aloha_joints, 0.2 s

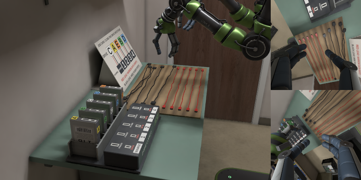R joints -25 0 133 25 -75 155, 468 32 374, 26 26 -93, -52 -77 -37, 32, tips 0 -25 145, 12 24 147, -12 24 147. L joints -8 6 117 8 -86 165, 526 156 281, -3 5 -100, 91 -42 -5, 50, tips 0 34 146, 12 -33 147, -12 -33 147. Torso joints 835. Base. Camera 291 1400 690, 26 -87 -43, -96 -28 -2
[-0.138, 0.103, 2.035, 0.147, -1.500, 2.873, 0.40, 0.000, 0.034, 0.146, 0.012, -0.033, 0.147, -0.012, -0.033, 0.147, -0.437, -0.002, 2.317, 0.432, -1.308, 2.708, 0.25, 0.000, -0.025, 0.145, 0.012, 0.024, 0.147, -0.012, 0.024, 0.147, 0.835, 0.000, 0.000, 0.000]

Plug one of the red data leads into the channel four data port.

[-0.150, 0.103, 2.036, 0.136, -1.500, 2.881, 0.40, 0.000, 0.034, 0.146, 0.012, -0.034, 0.147, -0.012, -0.034, 0.147, -0.425, -0.009, 2.324, 0.445, -1.309, 2.700, 0.26, 0.000, -0.025, 0.146, 0.012, 0.025, 0.147, -0.012, 0.025, 0.147, 0.835, 0.006, 0.008, 0.013]
